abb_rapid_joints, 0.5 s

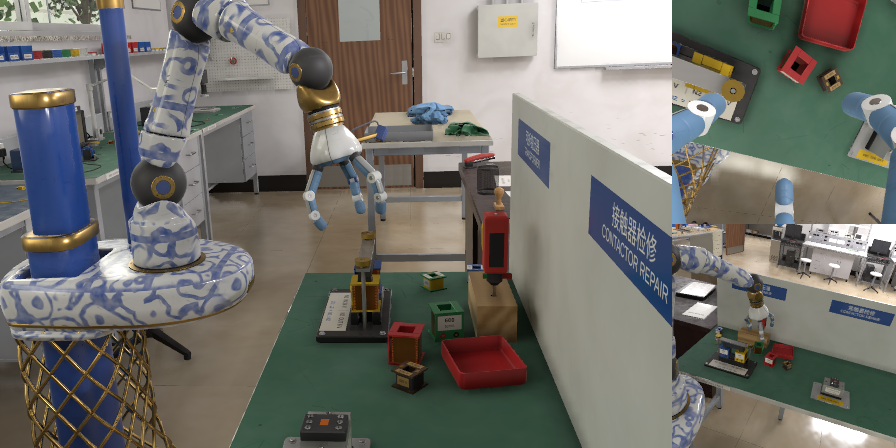R joints -29 15 -63 108 19 49 54, 476 -201 253, 26 -13 -96, -12 -99 10, 103, tips 0 -60 146, 52 30 147, -52 30 147. Torso joints 512. Base. Camera 575 -1365 545, -11 96 -26, 99 10 -4
MoveAbsJ [-29.0,14.6,-62.9,108.0,18.8,49.4,54.5], vmax, fine, tool0;
g_MoveTo 103.5;
Set_thumb [0.0,-59.8,146.5];
Set_index [51.8,29.9,146.5];
Set_middle [-51.6,30.0,146.6];
Set_torso [511.5];
Set_base [0.0,0.0,0.0];

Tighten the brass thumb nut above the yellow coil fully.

Stop;
